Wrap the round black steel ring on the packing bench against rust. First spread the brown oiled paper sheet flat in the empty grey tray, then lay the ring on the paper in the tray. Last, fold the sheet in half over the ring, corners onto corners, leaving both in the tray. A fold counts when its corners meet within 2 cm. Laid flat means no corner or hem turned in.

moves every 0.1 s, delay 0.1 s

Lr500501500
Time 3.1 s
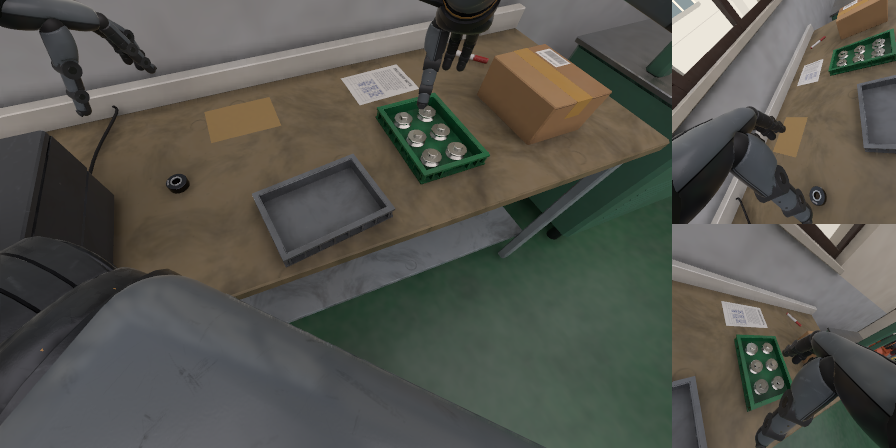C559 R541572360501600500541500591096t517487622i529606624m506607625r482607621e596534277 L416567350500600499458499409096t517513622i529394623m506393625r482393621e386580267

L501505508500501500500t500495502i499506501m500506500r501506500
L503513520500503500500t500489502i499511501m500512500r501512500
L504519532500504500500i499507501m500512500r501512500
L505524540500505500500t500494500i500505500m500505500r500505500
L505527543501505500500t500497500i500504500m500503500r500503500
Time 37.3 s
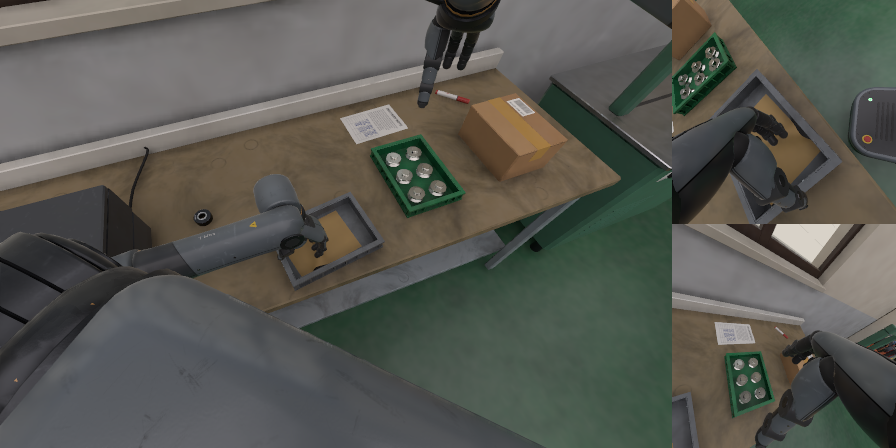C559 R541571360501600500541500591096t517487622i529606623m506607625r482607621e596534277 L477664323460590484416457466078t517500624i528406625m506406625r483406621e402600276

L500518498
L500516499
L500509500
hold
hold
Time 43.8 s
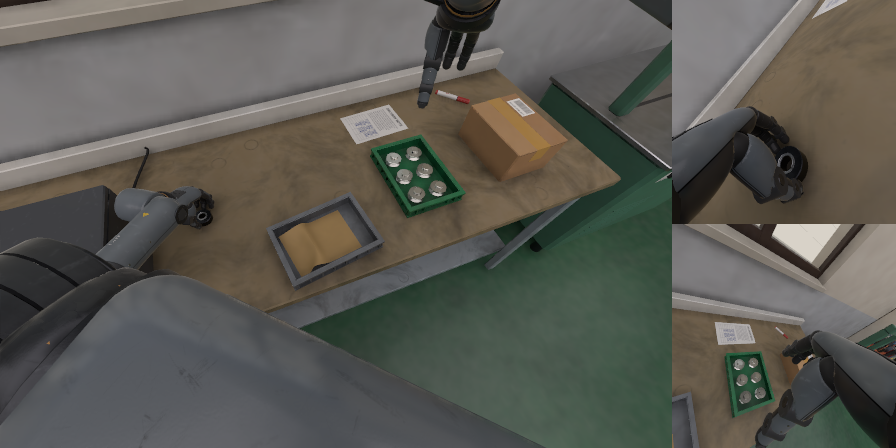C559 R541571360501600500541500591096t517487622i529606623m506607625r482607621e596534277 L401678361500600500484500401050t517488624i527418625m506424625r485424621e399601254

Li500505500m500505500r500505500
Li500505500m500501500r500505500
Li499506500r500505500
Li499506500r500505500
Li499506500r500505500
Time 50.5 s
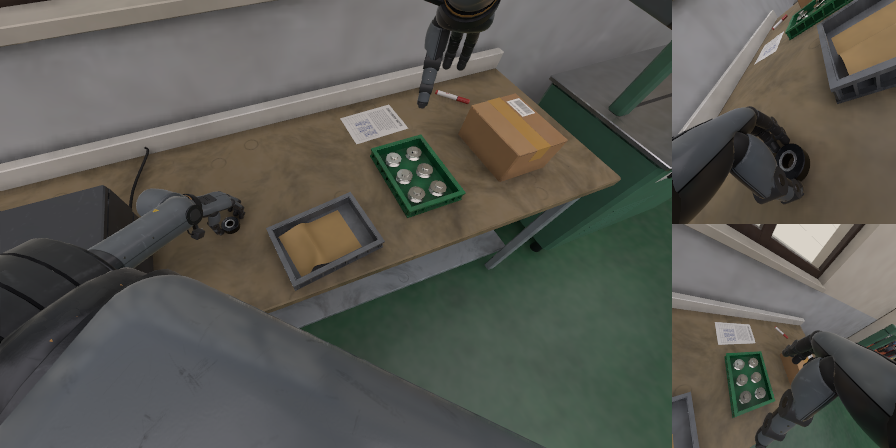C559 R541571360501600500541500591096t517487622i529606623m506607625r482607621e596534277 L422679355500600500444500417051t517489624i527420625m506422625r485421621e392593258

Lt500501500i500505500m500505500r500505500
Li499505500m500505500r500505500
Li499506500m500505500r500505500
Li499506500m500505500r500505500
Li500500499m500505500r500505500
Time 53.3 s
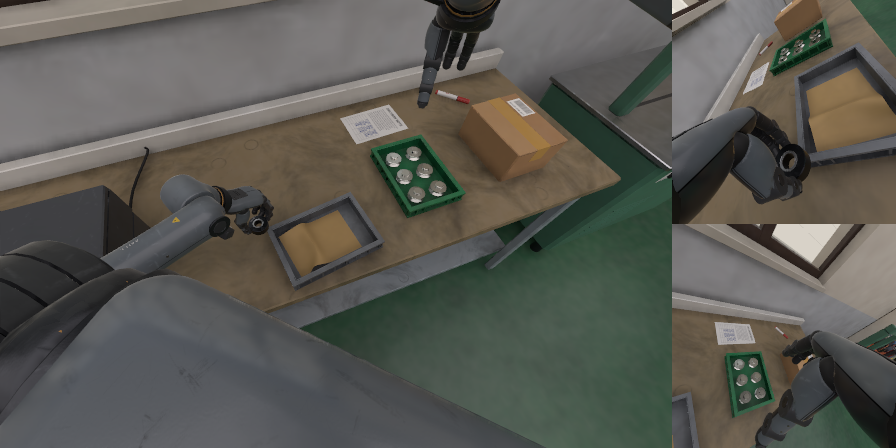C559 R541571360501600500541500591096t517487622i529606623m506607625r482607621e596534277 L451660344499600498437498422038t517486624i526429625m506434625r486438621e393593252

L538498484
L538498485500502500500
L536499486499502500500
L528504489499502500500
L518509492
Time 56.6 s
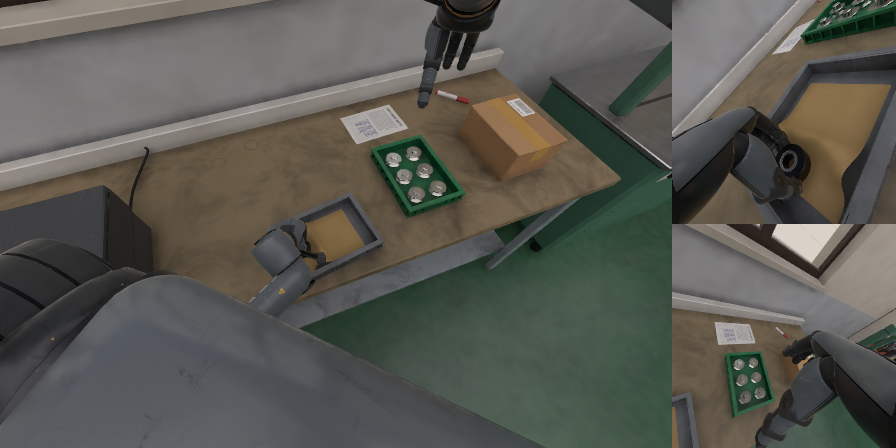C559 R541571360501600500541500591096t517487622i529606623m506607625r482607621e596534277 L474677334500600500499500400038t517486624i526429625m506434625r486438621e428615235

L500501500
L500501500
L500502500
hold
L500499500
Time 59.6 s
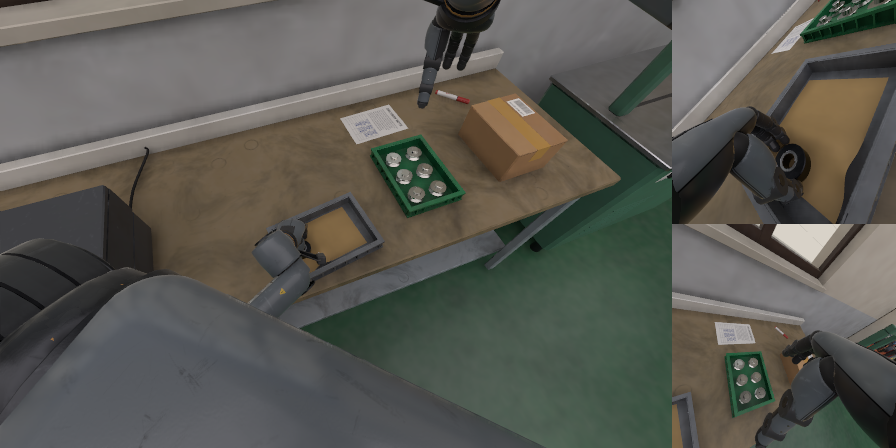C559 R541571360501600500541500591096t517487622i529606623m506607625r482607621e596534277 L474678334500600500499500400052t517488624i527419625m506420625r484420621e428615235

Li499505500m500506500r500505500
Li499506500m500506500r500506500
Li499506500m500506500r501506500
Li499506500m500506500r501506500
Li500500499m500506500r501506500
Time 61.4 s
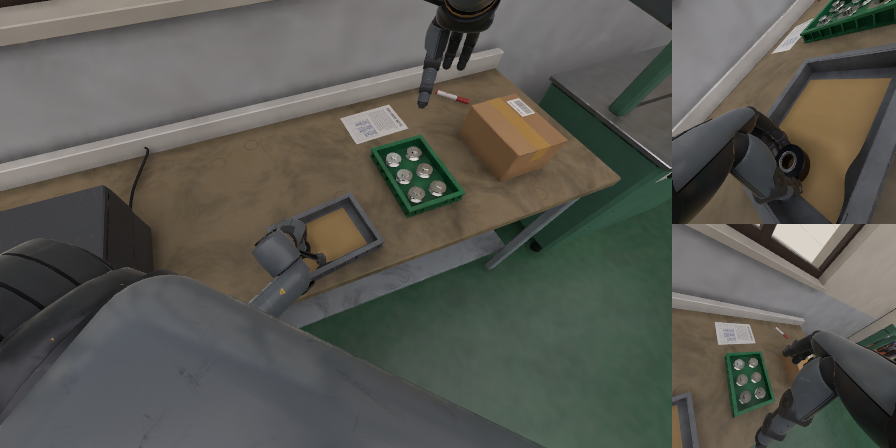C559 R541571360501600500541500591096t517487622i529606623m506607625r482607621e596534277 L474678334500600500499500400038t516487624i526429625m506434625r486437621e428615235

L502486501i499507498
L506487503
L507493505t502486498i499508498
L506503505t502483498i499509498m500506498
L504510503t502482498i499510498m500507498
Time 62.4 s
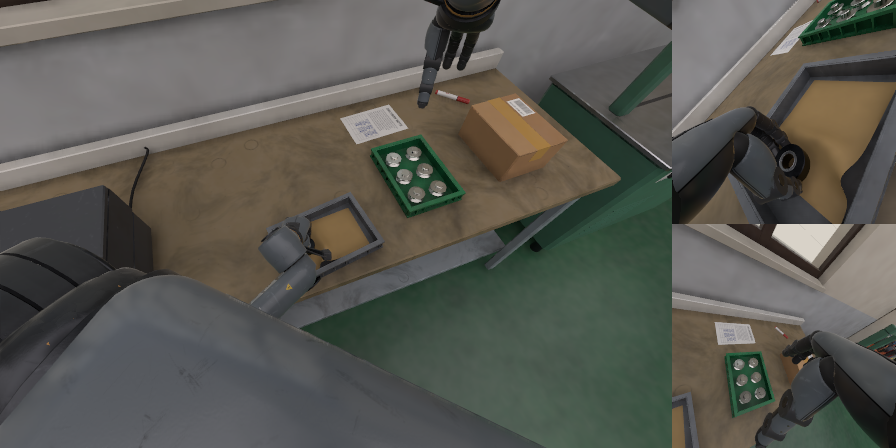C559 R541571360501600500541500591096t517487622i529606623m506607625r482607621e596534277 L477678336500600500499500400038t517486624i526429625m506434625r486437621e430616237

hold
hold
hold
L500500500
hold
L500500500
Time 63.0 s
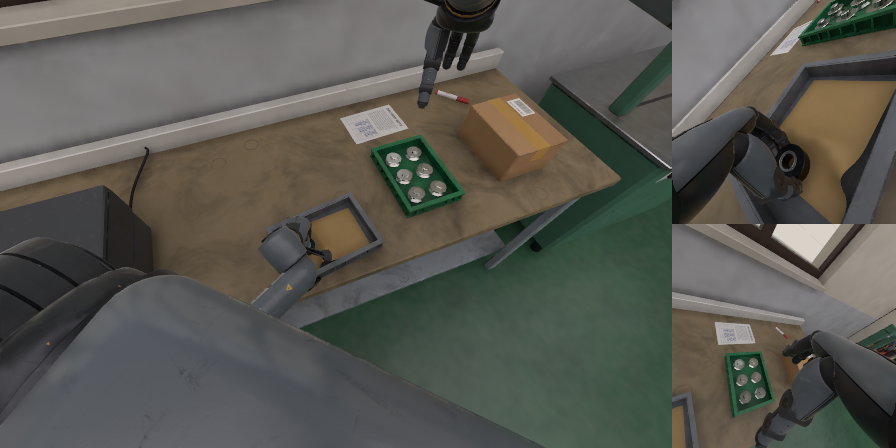C559 R541571360501600500541500591096t517487622i529606623m506607625r482607621e596534277 L477678336500600500499500400038t517486624i526429625m506434625r486437621e430616237

L499500500
L497500499
L495500498
L494500497
L494500497
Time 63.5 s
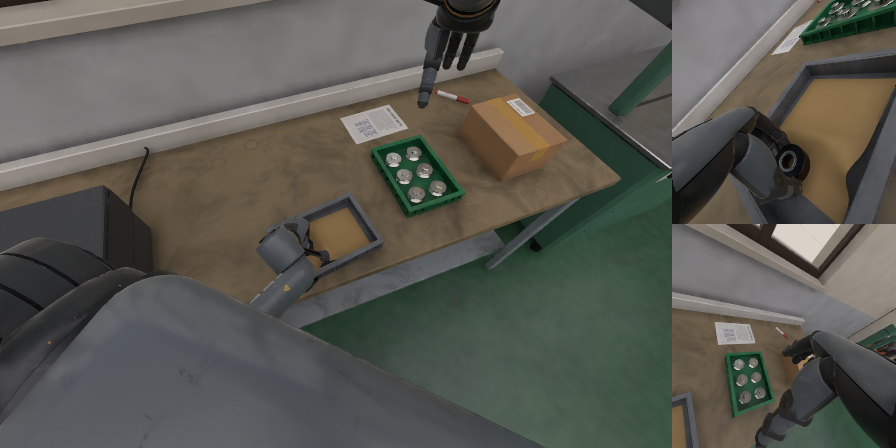C559 R541571360500600500541500591096t517487622i529606623m506607625r482607621e596534277 L476678336500600500499500400038t517486624i526429625m506434625r486437621e430616237

L495501497
L495501498t501488498i499507498m500505498
L495500498
L495500498t501486498i499508498
L495500498t501487499i499507499m500505499
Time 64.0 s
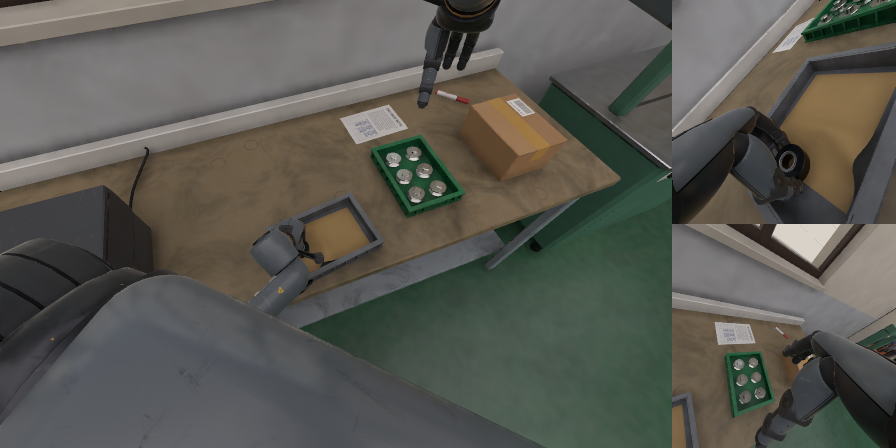C559 R541571360500600500541500591096t517487622i529606623m506607625r482607621e596534277 L473678335500600500499500400038t517487623i526430624m506434624r486437621e428615235

L496500498
hold
hold
hold
hold
L500491500
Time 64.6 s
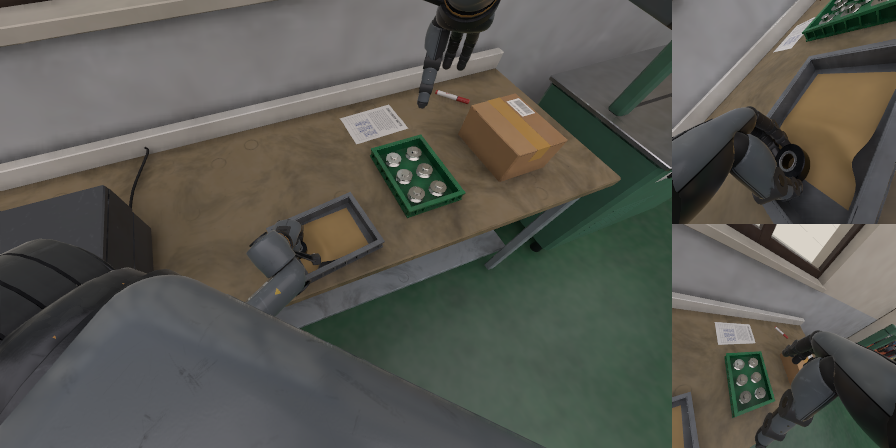C559 R541571360500600500541500591096t517487622i529606623m506607625r482607621e596534277 L472678334500600500499500400038t517487624i526429625m506434625r486437621e427614234

L502482501
L509480505
L516484508
L526490513t501486498i499508498e511510520
L533496517t501484498i499509498m500506498e508511532
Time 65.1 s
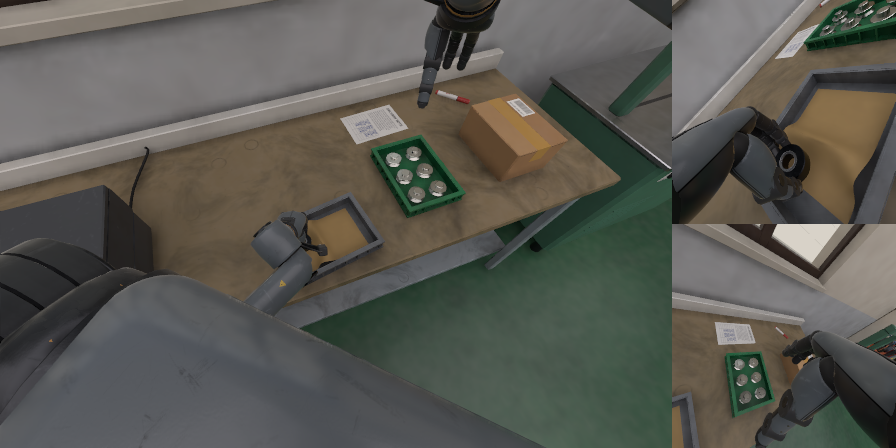C559 R541571360501600500541500591096t517487622i529606623m506607625r482607621e596534277 L477671337500600500499500400038t517487624i526429625m506434625r486437621e429616236

L535498518t502482497i499510497m500507497e512511534
L534499518e513509533
L531499516e510506533
L525500513e510504526
L516506508e510503514
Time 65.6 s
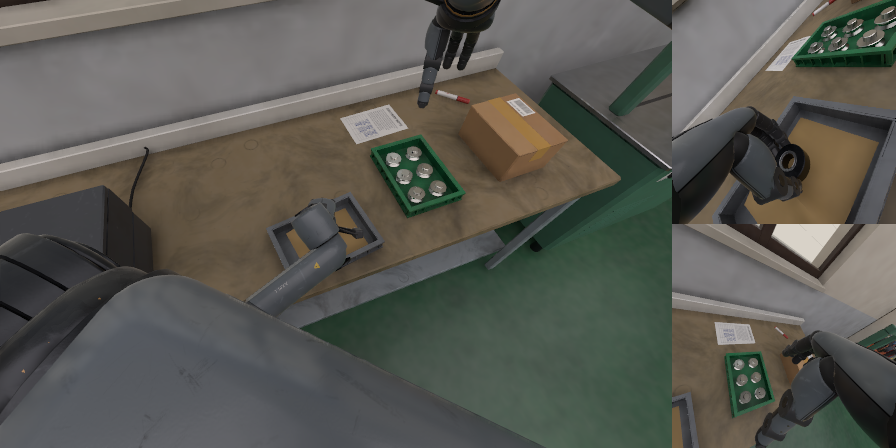C560 R541571360501600500541500591096t517487622i529606623m506607625r482607621e596534277 L495671346500600499499499400038t517486623i526429624m506434625r486437621e434621254

L509512503e506501506
L501514500
L496512498
L492507496
L491502495
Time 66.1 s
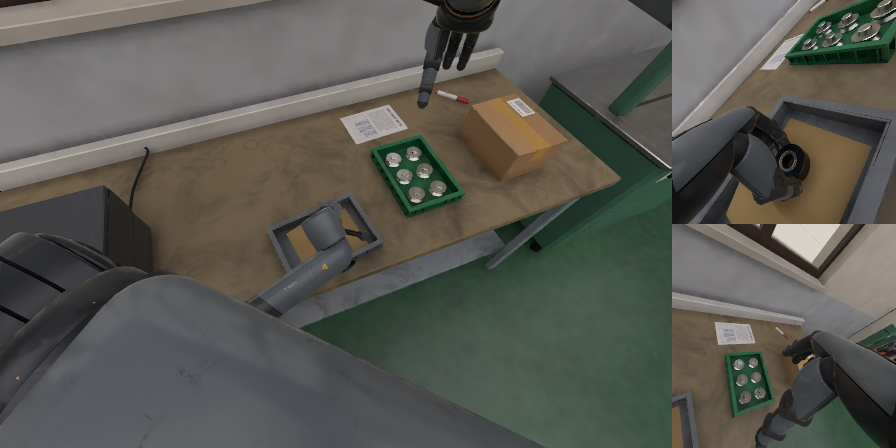C559 R541571360501600500541500591096t517487622i529606623m506607625r482607621e596534277 L497677347500600499499499400038t517486623i526429624m506434625r486437621e437621257

L490500494
L490500494
L490499495
L491499496
L495499497
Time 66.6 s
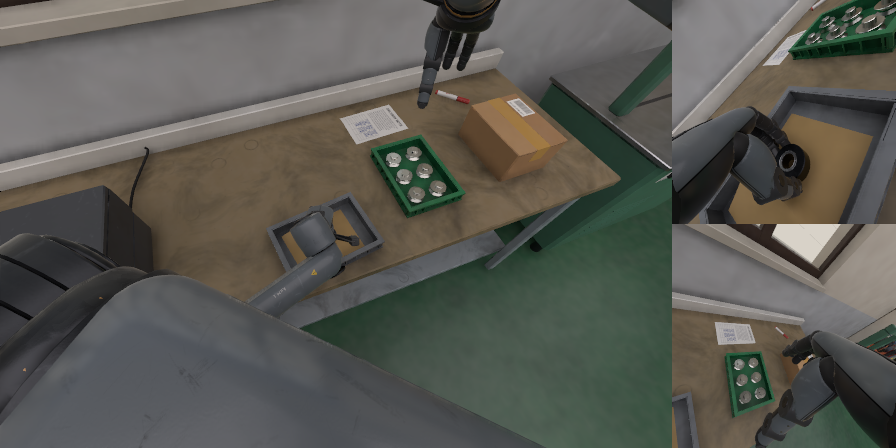C559 R541571360500600500541500591096t517487622i529606623m506607625r482607621e596534277 L491678345500600500499500400038t517486623i526429624m506434625r486437621e433620253

hold
hold
L501490500
L500481499
L493481495
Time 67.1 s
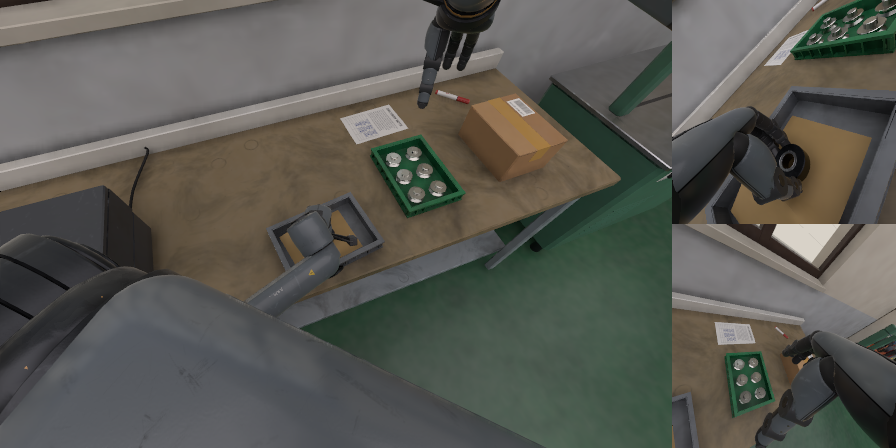C560 R541571360500600500541500591096t517487622i529606623m506607625r482607621e596534277 L491675344500600500499500400038t517486623i526429624m506434625r486437621e432620252

L483486490
L473492486
L467498483
L468501483e476486480
L474503486e480487483
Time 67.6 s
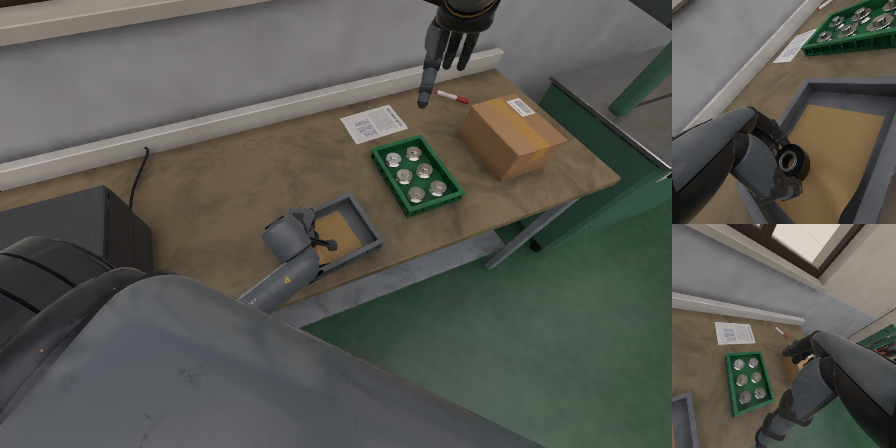C559 R541571360500600500541500591096t517487622i529606623m506607625r482607621e596534277 L478670337500600500499500400038t517486623i526429624m506434625r486437621e424616244

L483509491e490492489
L492516496e498498495
L498518499e502501499
L500515500e503502501
L500508500e502501501
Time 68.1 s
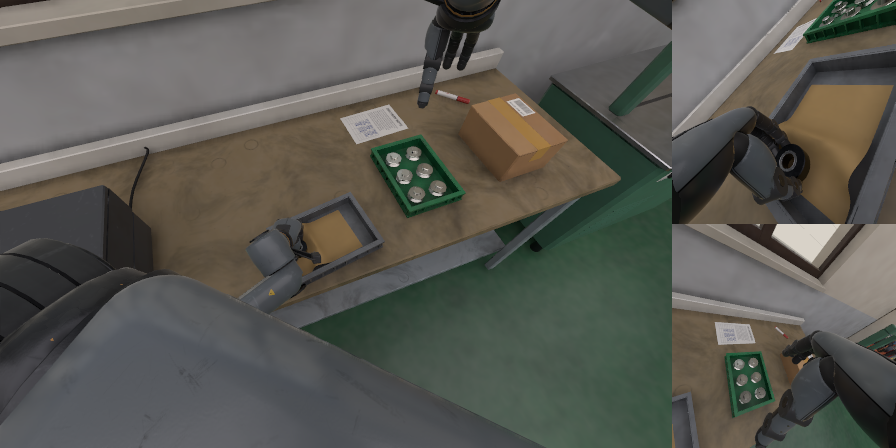C559 R541571360500600500541500591096t517487622i529606623m506607625r482607621e596534277 L472677334500600500499500400038t517486623i526429624m506434625r486437621e419613239

Le501500500
L500500499t501482498m500506498
hold
hold
Lt501486498i499508498m500505498
L500501499t500495500i500503500m500502500
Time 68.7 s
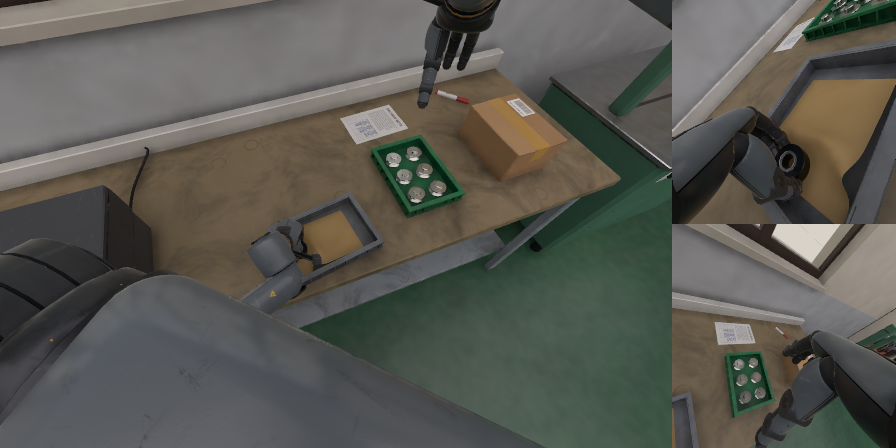C559 R541571360501600500541500591096t517487622i529606623m506607625r482607621e596534277 L472678334500600500499500400039t517487624i526429624m506434625r486437621e420613239

Lt500501500i500499500m500499500
Lt500501500i500499500m500499500r500498500
Lt500501500i500498500m500498500r500497500
Lt500502500i500498500m500498500r500497500
Lt500505500i500495500m500493500r499494500
Lt501509499i501490500m500483499r499490500
Lm500480499r499485500
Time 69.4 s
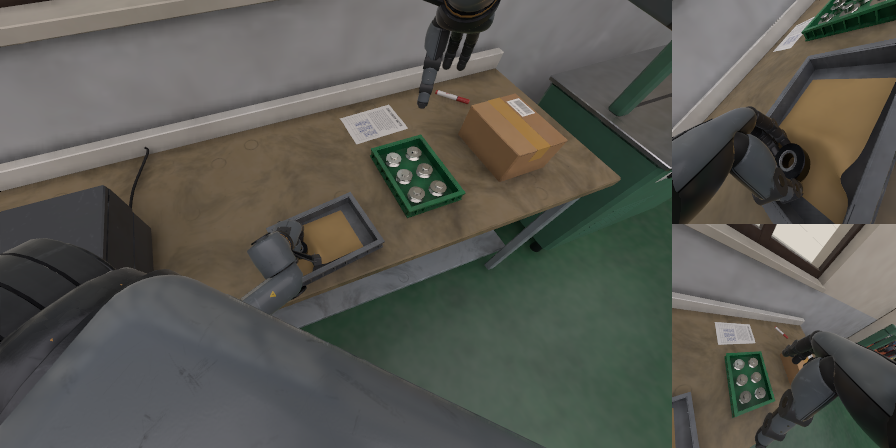C559 R541571360500600500541500591096t517487622i529606623m506607625r482607621e596534277 L472678334500600500499500400045t516490624i526425624m506430625r486432621e420613239

Li501493500m500484499
Lt500498500i500495500m500497500r499492499
Lt500494501m500504501
Li500497500r500498500
hold
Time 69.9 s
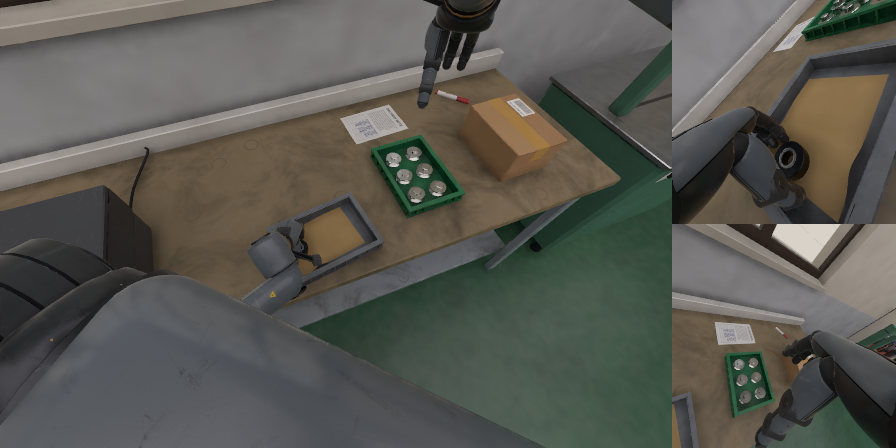C559 R541571360501600500541500591096t517487622i529606623m506607625r482607621e596534277 L472678334500600500499500400063t517494623i527416624m506413624r484416621e420613239

Li500499500m500500499r500501500
L500499501t500497500i500502500m500500499r500504500
L501492501501503500500t500502500i500498501m500496500r500499501
L502483500503507499500t499513500i501491501m500486501r499490501
L504478501504510497500t500520499i502483500m500482500r498478500
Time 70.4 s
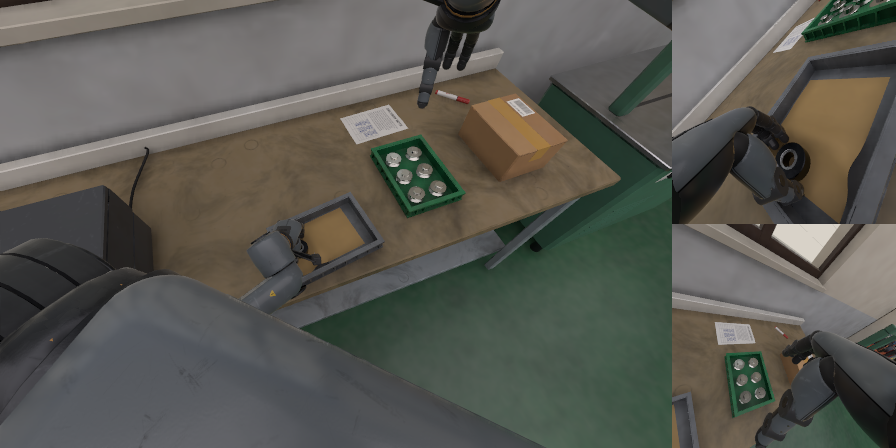C559 R541571360500600500541500591096t517487622i529606623m506607625r482607621e596534277 L472677334500600500497500400060t517491624i527415625m506414624r484417621e419612239

L507476503505512497500t500518498i502483498m500483500
L516480508506514497500r499489499
L525486513506516496500m500496500r500495499
L530490517507517496500e491500529
L532492519507517496500
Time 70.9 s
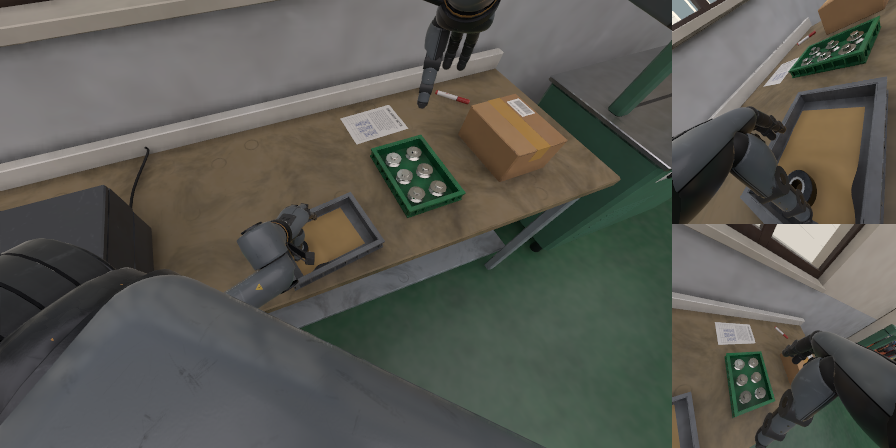C559 R541571360501600500541500591096t517487622i529606623m506607625r482607621e596534277 L480666338507599509473511404096t517513622i529395624m506393625r482395621e411609245

L533493519507516496500
L533493519507516496500
L533493519507517496500
L532494520507517496500
L533497520506517496500
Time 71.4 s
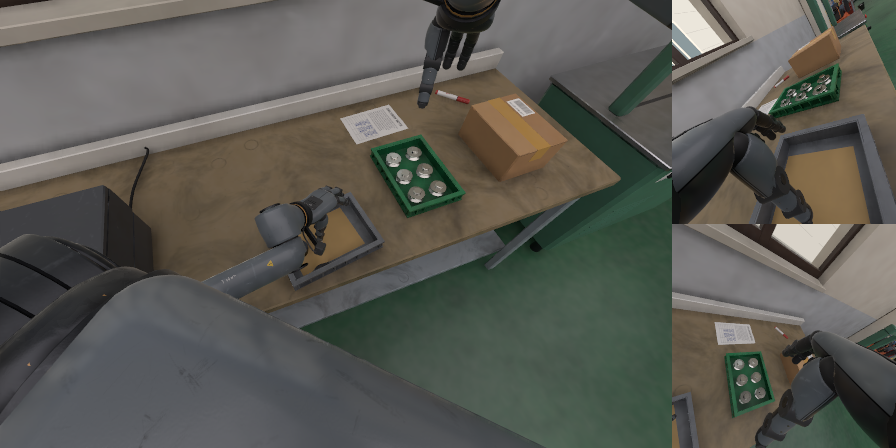C559 R541571360501600500541500591096t517487622i529606623m506607625r482607621e596534277 L498662349519596518446526420096t517513622i529394624m506393625r482393621e410610263

L533500519506517496500
L533502519507517496500
L532505519506516495500
L527505517505514496500
L522504514505511497500
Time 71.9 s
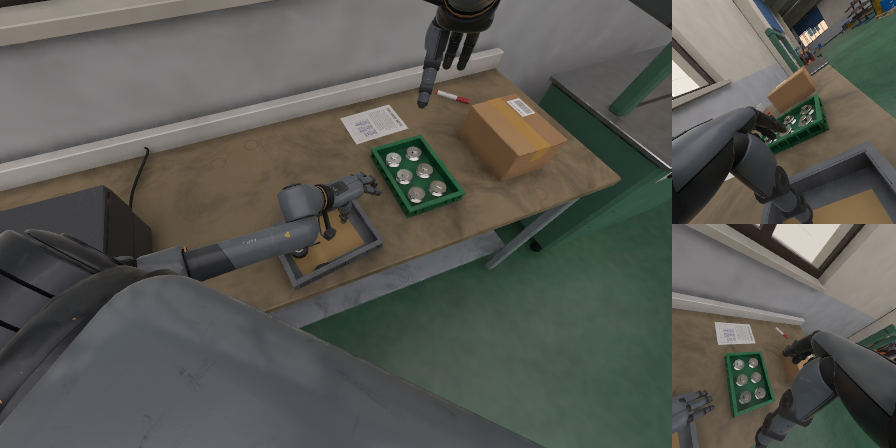C559 R541571360501600500541500591096t517487622i529606623m506607625r482607621e596534277 L517662360533592522427539444096t517513622i529394624m506393625r482393621e415607285

L512502508503506498500
L504501502
hold
L500500499500500500500
hold
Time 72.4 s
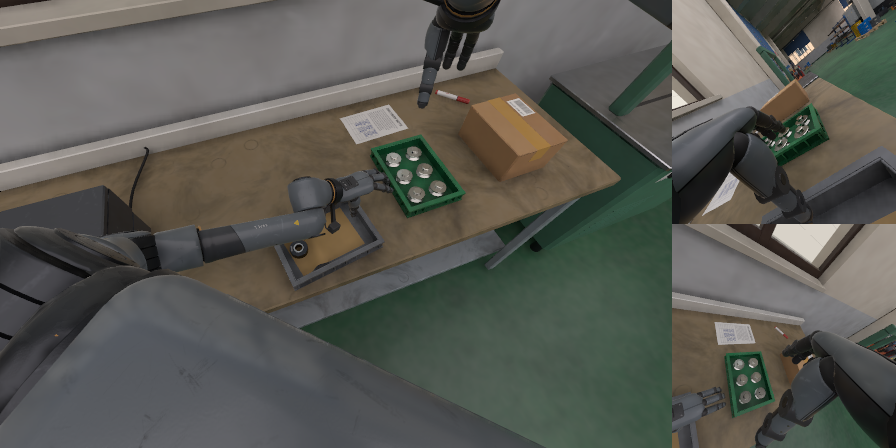C559 R541571360501600500541500591096t517487622i529606623m506607625r482607621e596534277 L523663364538590522423544454096t517513622i529394624m506393625r482393621e418605294

L502505501
L504511502500501500500
L504513501
L503512500
L501512499
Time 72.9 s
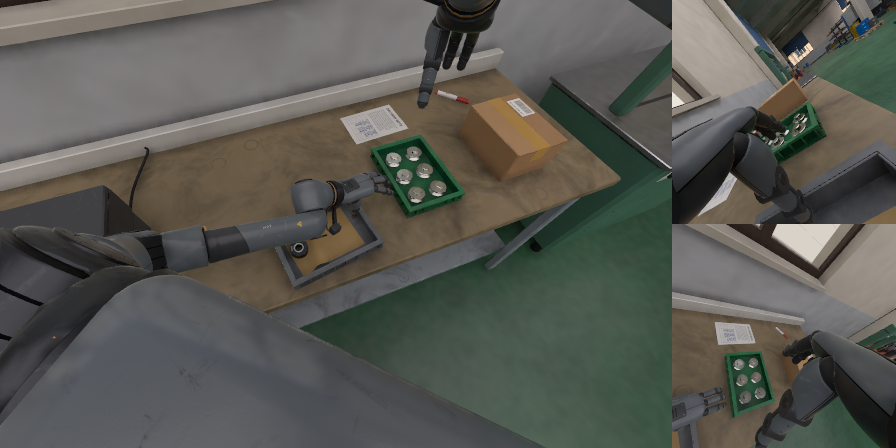C559 R541571360501600500541500591096t517487622i529606623m506607625r482607621e596534277 L524667364538590522422544455096t517513622i529394624m506393625r482393621e420606294

L500510500
L500506500
hold
hold
hold
hold
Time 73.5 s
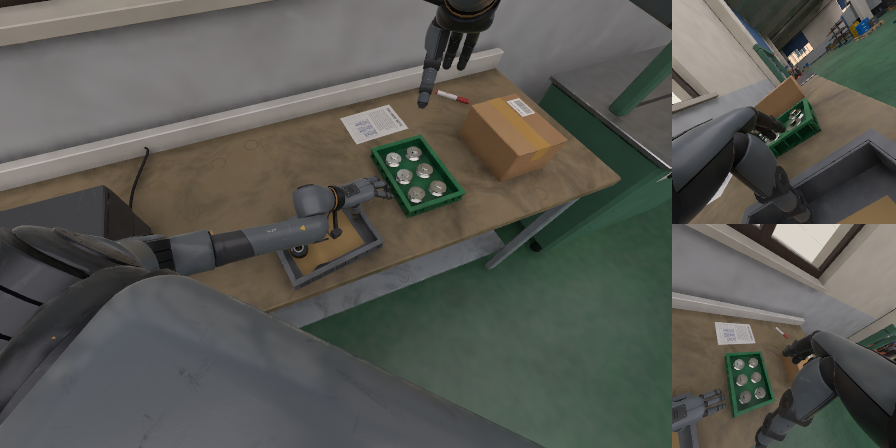C559 R541571360501600500541500591096t517487622i529606623m506607625r482607621e596534277 L525672364538590522422544455096t517513622i529394624m506393625r482393621e423608293

L500501499
hold
L500501500
L498501499
L495501497
L491500495
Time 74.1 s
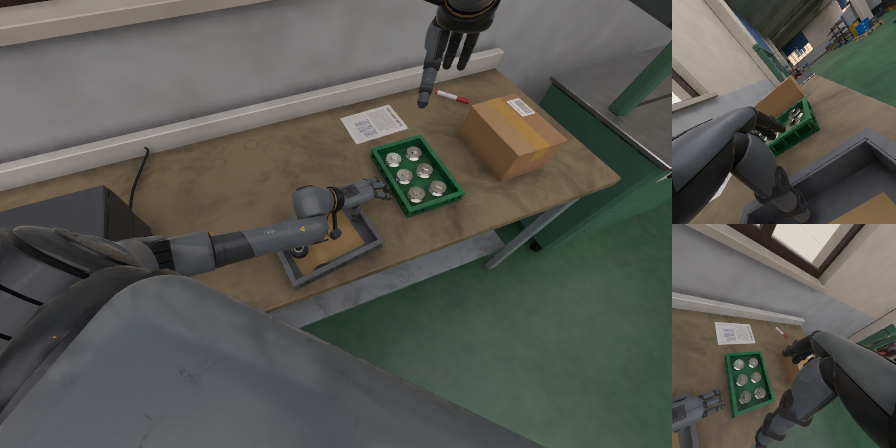C559 R541571360500600500541500591096t517487622i529606623m506607625r482607621e596534277 L524672364538590522422544455096t517513622i529394624m506393625r482393621e422608293

L489500493
L487502492
L486501492
L485502492
L486502491
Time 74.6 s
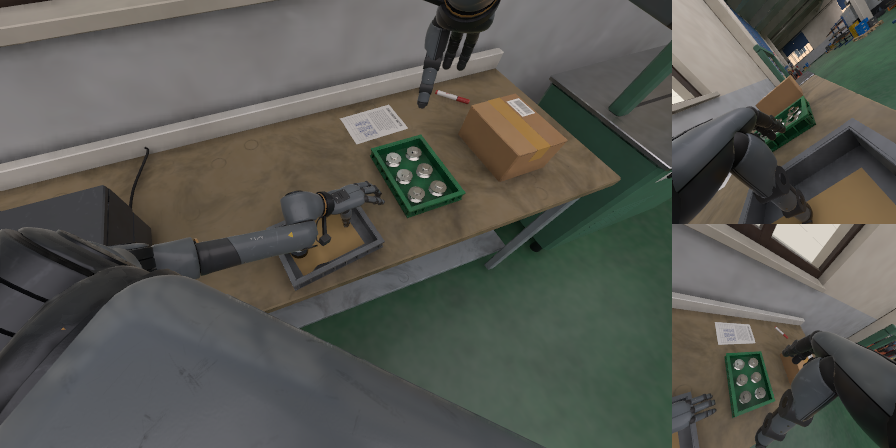C559 R541571360500600500541500591096t517487622i529606623m506607625r482607621e596534277 L517672360538590522422544455096t517513622i529394624m506393625r482393621e417607289

L487502492
L489502494
L494502497
Lt500502499
hold
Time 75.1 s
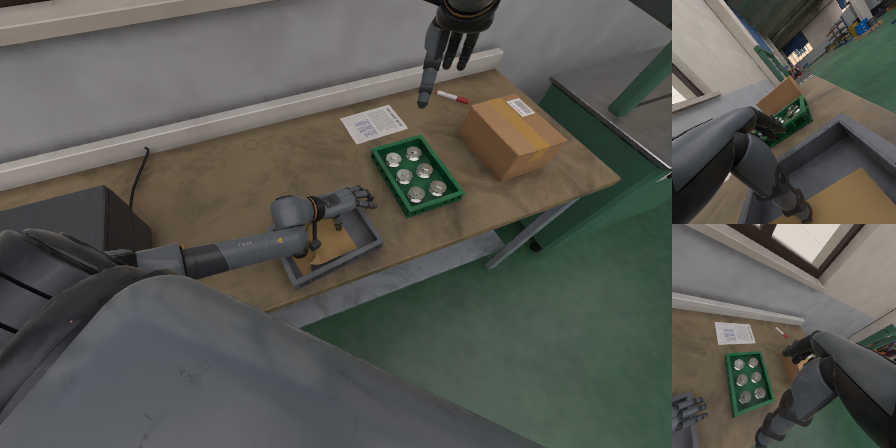C559 R541571360500600500541500591096t517487622i529606623m506607625r482607621e596534277 L512672357538590522422544455096t517511622i529394624m506393625r482393621e413606286

L499502500t500503499
hold
hold
Lt500503499
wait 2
Lt500503498
Lt500504498
hold
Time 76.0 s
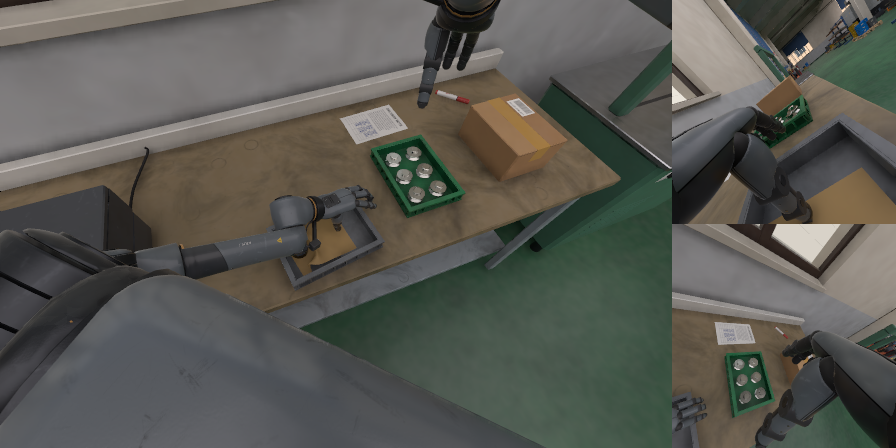C559 R541571360500600500541500591096t517487622i529606623m506607625r482607621e596534277 L512672357537590522422543455096t517513621i529394624m506393625r482393621e412605286

Lt500502499
Lt500501500
L500499500500500500500t500499500
L498493499498500503500t501498501
L497486498496500506500
L492486495494500510500t500500501
L486490492493500513500
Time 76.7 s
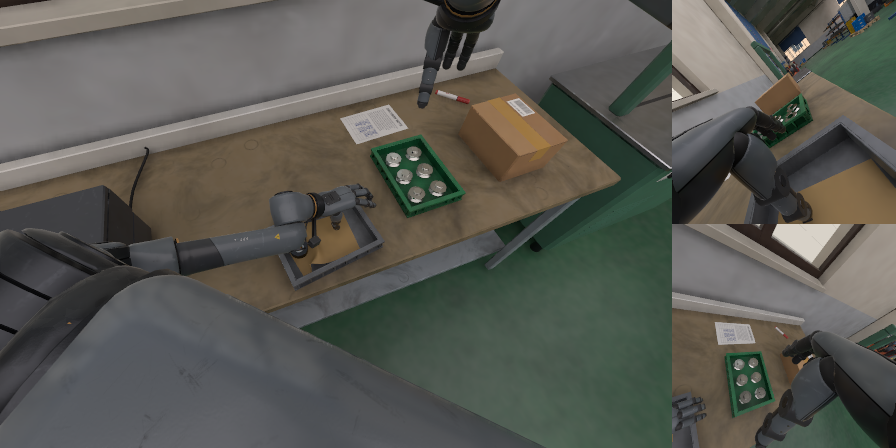C559 R541571360501600500541500591096t517487622i529606623m506607625r482607621e596534277 L511669357533592519420538453096t518511622i529394624m506393625r482393621e410602289

L483497490492499514500t499501500
L482502489491499515500
L484506490492500514500
L487508492493500512500
L492506496495500507500
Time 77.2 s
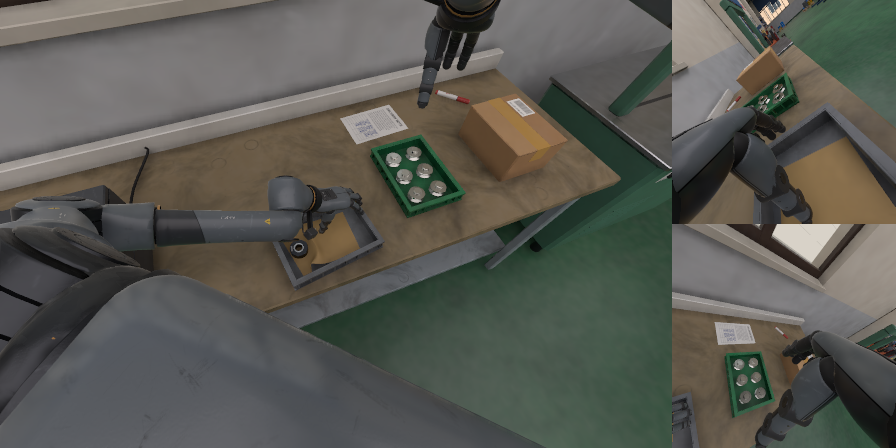C559 R541571360501600500541500591096t517487622i529606623m506607625r482607621e596534277 L502668351508600505414510449096t517513622i529394624m506393625r482393621e404588300

hold
L500500500
hold
L500500498
L496498489502499499500
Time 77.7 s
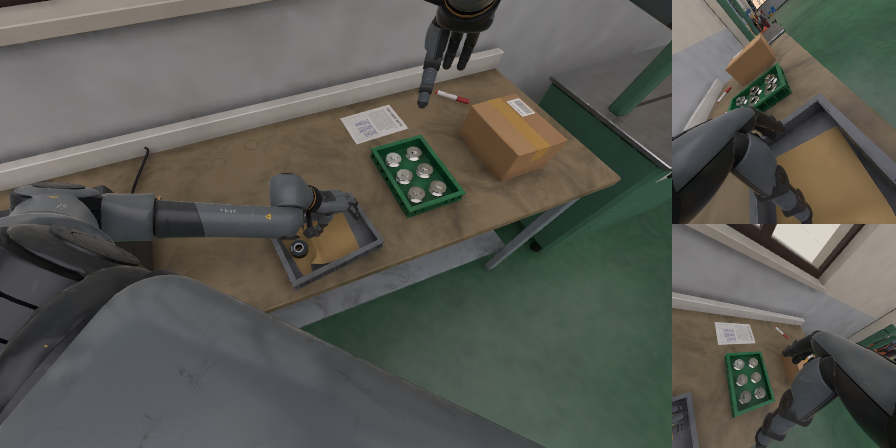C559 R541571360501600500541500591096t517487622i529606623m506607625r482607621e596534277 L500670350502600501414502449096t517513622i529394624m506393625r482393621e405586302

L491496479503497497500
L487495472503495495500
L486495469503495495500
L488496471503496496500
L492498477503496496500
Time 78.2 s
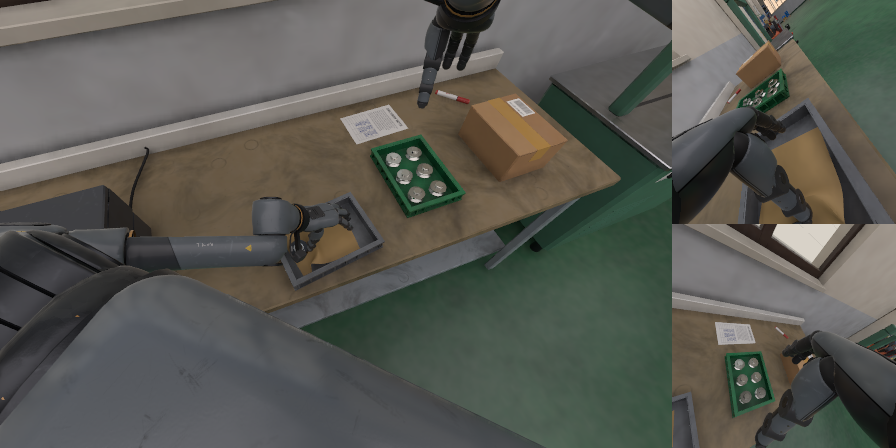C559 R541571360500600500541500591096t517487622i529606623m506607625r482607621e596534277 L494668337508599506418510444096t517513622i529394624m506393625r482393621e397589288

L498504486
L504510494
L508512499
L508511501
L508509500
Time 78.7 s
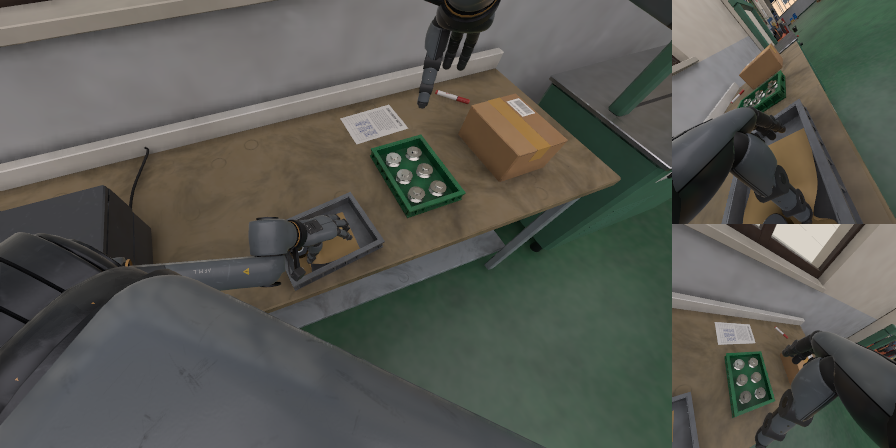C559 R541571360500600500541500591096t517487622i529606623m506607625r482607621e596534277 L495671332511599508420514442096t517513622i529394624m506393625r482393621e396594277

L509508500
L509507501
L508507502
L507505503
L506503503
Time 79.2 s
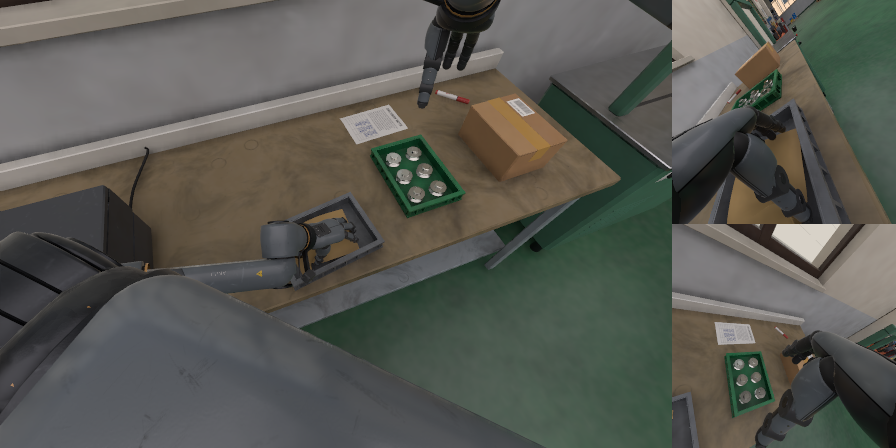C559 R541571360501600500541500591096t517487622i529606623m506607625r482607621e596534277 L500676333510599508420513442096t517513622i529394624m506393625r482393621e401599278

L503501502
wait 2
L500500500
L500501501t501500500
L499503503499500502500
L498505505497499503500
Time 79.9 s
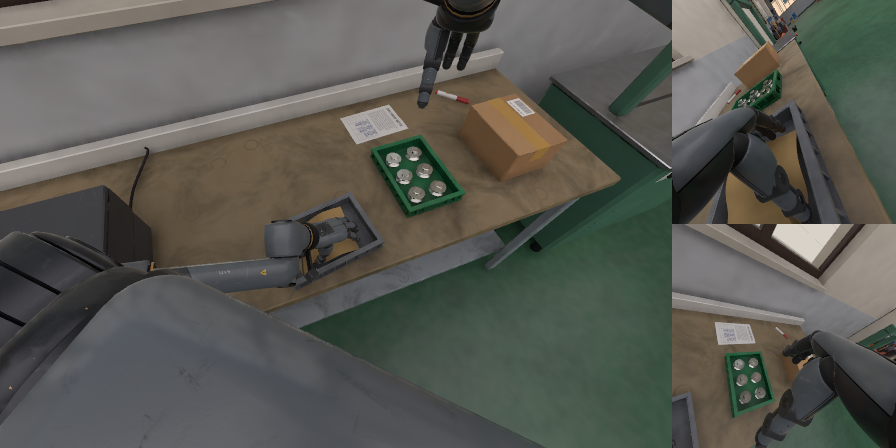C559 R541571360501600500541500591096t517487622i529606623m506607625r482607621e596534277 L501676334511599508420513442096t517513622i529394624m506393625r482393621e402600279

hold
L500501502499500501500t499499500
L502500502
L504501502
L506501502t499498501
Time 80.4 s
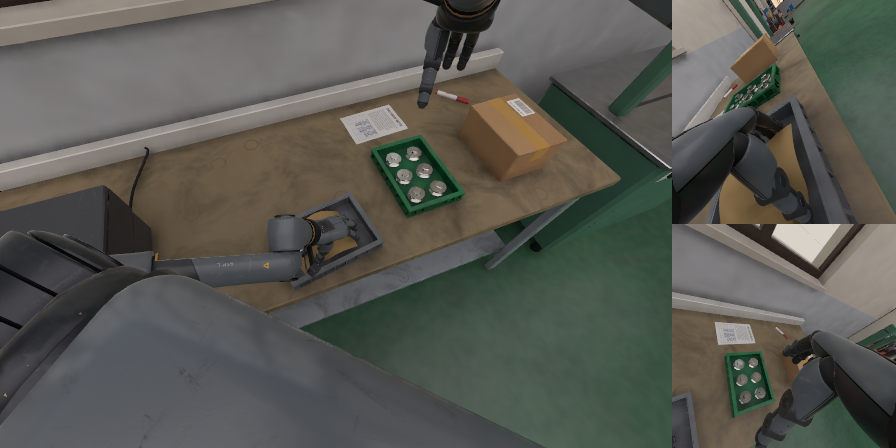C559 R541571360501600500541500591096t517487622i529606623m506607625r482607621e596534277 L500677335507600505420509441096t517514621i529394624m506393625r482393621e403599283

L507501502
L507501502
L506501502
L506501503t501496501
L505501503
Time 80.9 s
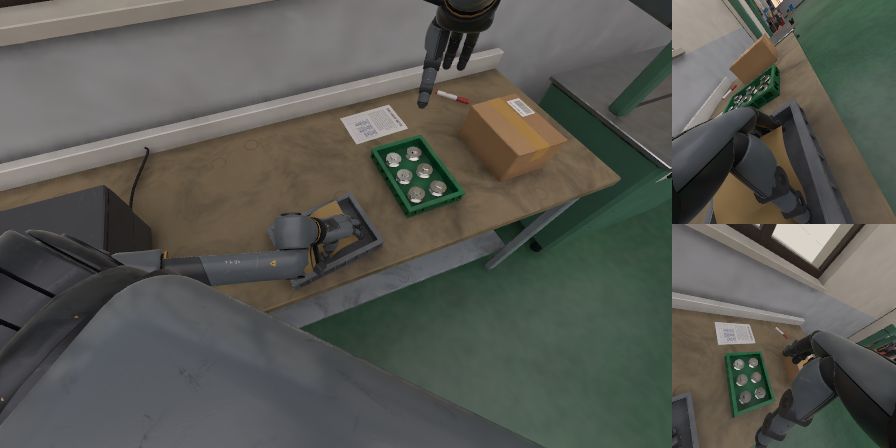C559 R541571360501600500541500591096t517487622i529606623m506607625r482607621e596534277 L504678336507600505420508441096t516514621i529394624m506393625r482393621e406601285

L503501502
Lt500496501
hold
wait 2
Lt499495501
hold
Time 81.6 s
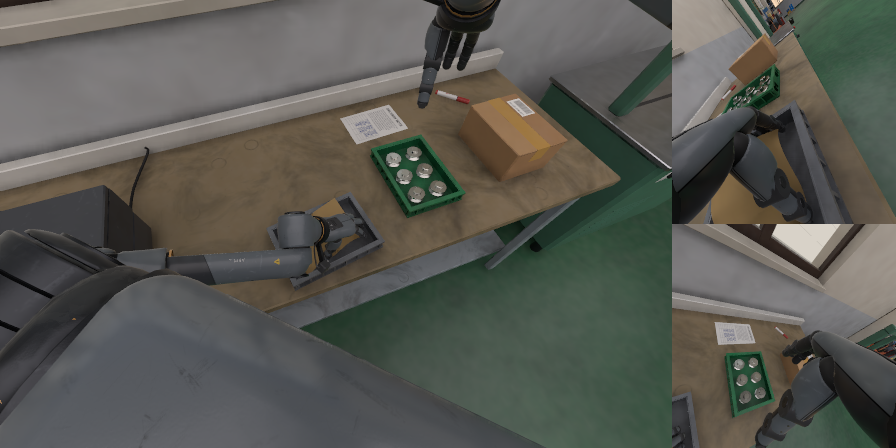C559 R541571360501600500541500591096t517487622i529606623m506607625r482607621e596534277 L505678337507600505420508441096t517513621i529394624m506393625r482393621e407601285

Lt499495501
hold
Lt499497500
hold
hold
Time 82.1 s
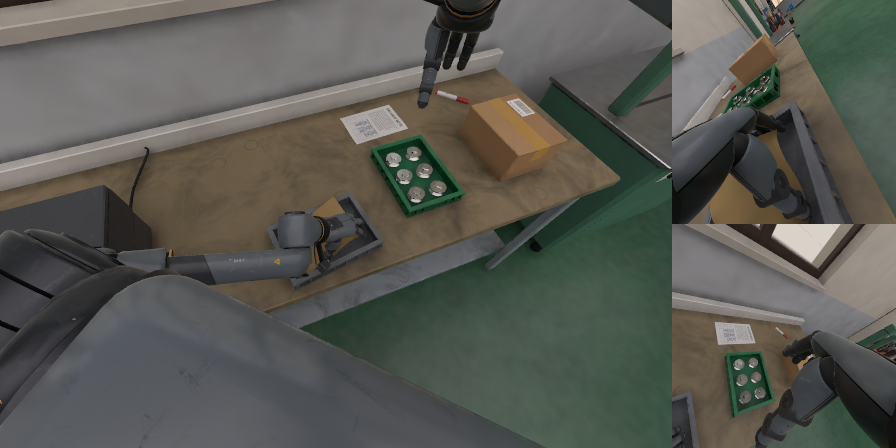C559 R541571360501600500541500591096t517487622i529606623m506607625r482607621e596534277 L505677337507600505420508441096t518509622i529394624m506393625r482393621e407601286

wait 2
L499501500t499493503i499507501m500503500r500504500
L498501499t499494502i499508501m500505500r500505500
L497501499m500505500r500505500
L496502499t500497500m500505500r500505500
L496502499i500501500m500501500r500505500
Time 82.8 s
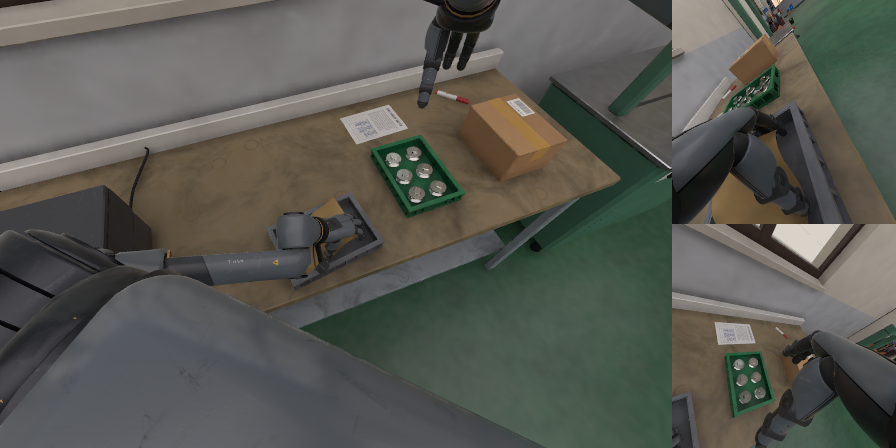C559 R541571360501600500541500591096t517487622i529606623m506607625r482607621e596534277 L505677336507600505420508441089t517506623i528402625m506398625r483399621e406601285

L497501500t500492501i500505501m500501500r501507500
L497499502497501505500t500488502i499508501m500503500
L496496505493502511500t499491501i500505500m500502500r500504500
L497493507491502513500t499497500
L497493506491502514500t500509499i501493500r500495500
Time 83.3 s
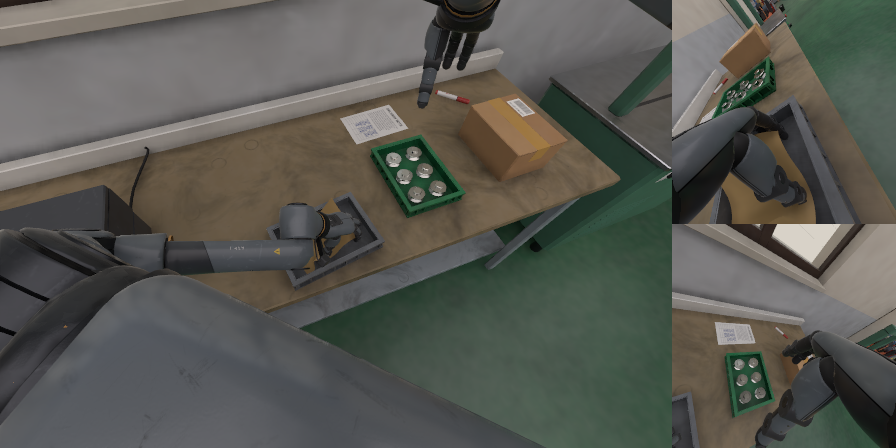C559 R541571360501600500541500591096t517487622i529606623m506607625r482607621e596534277 L503676337496600498419496442073t517495625i528409625m506401625r483407621e407598291

L497493506491502514500i501493500
L497493506493502511500
hold
L499499501499500501500m500501500
L500500500
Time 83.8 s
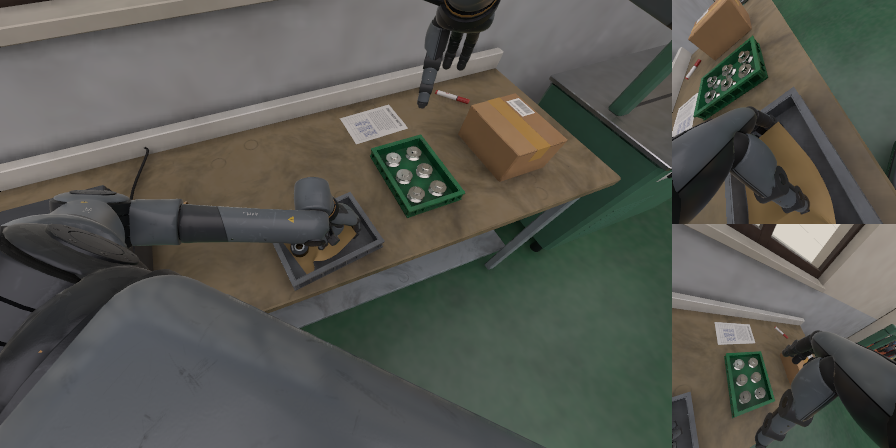C559 R541571360501600500541500591096t517487622i529606623m506607625r482607621e596534277 L501673339479597487420475446086t517504624i528402625m506401625r483402621e411592304

L500500500
L500500499t500502500i500498500m500498500r500498500
L498500498501500499500t500507498i501493499m500492500r499494500
L496500497501499498500t500508498i501492498m500491500
L495500496501499497500r499494500
